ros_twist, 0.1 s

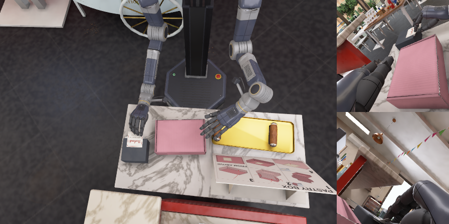R 604 -231 84, 90 -7 -44, 43 -4 90, 0, tips 15 40 125, 21 53 126, 4 54 126, -13 52 122, -28 52 110. L 546 137 151, 12 -16 -98, -57 80 -20, 30, tips 56 -104 74, 27 -144 97, 5 -153 102, -18 -145 98, -40 -123 85. Base. Camera 866 39 1195, -32 -12 -94, -10 99 -10

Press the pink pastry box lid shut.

right_twist: {linear: {x: 0.001, y: 0.000, z: 0.017}, angular: {x: 0.00, y: 0.00, z: 0.00}}
right_gripper: {position: 0.000}
right_thumb: {thumb_x: 0.000, thumb_y: 0.032, thumb_z: -0.011}
right_index: {index_x: 0.001, index_y: -0.010, index_z: -0.010}
right_middle: {middle_x: 0.009, middle_y: -0.014, middle_z: -0.009}
right_ring: {ring_x: 0.000, ring_y: 0.000, ring_z: 0.000}
right_little: {little_x: 0.000, little_y: 0.000, little_z: 0.000}
left_twist: {linear: {x: 0.000, y: 0.000, z: 0.000}, angular: {x: 0.00, y: 0.00, z: 0.00}}
left_gripper: {position: 0.029}
left_thumb: {thumb_x: 0.000, thumb_y: 0.000, thumb_z: 0.000}
left_index: {index_x: 0.000, index_y: 0.000, index_z: 0.000}
left_middle: {middle_x: 0.000, middle_y: 0.000, middle_z: 0.000}
left_ring: {ring_x: 0.000, ring_y: 0.000, ring_z: 0.000}
left_little: {little_x: 0.000, little_y: 0.000, little_z: 0.000}
cmd_vel: {linear: {x: 0.000, y: 0.000}, angular: {z: 0.00}}
